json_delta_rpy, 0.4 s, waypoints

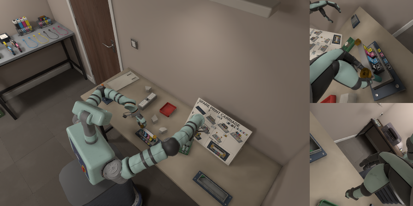R 522 -309 180, 0 1 -100, -95 -30 0, 63, tips 13 2 105, 18 77 106, 3 77 105. L 420 61 100, 0 0 -100, -35 94 0, 13, tips 13 -21 105, 13 -57 106, 5 -37 62. Base. Camera -20 -687 1314, 40 53 -74, 79 -61 -1

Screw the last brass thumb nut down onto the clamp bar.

{"right": {"position": {"x": -0.1, "y": 0.2, "z": 0.2}, "rotation": {"roll": -0.1, "pitch": 0.0, "yaw": 0.0}, "thumb": {"thumb_x": 0.0, "thumb_y": -0.7, "thumb_z": 0.0}, "index": {"index_x": -0.1, "index_y": -0.3, "index_z": 0.0}, "middle": {"middle_x": 0.0, "middle_y": -0.2, "middle_z": 0.0}}, "left": {"position": {"x": -0.2, "y": -0.1, "z": 0.1}, "rotation": {"roll": 0.0, "pitch": 0.1, "yaw": -16.8}, "grip": 0.00, "thumb": {"thumb_x": 0.5, "thumb_y": -8.5, "thumb_z": -1.8}, "index": {"index_x": 1.0, "index_y": 7.1, "index_z": -1.9}, "middle": {"middle_x": 0.0, "middle_y": 0.0, "middle_z": -3.8}}, "base": {"forward": 0.1, "left": 0.1, "turn_left": 0.0}}
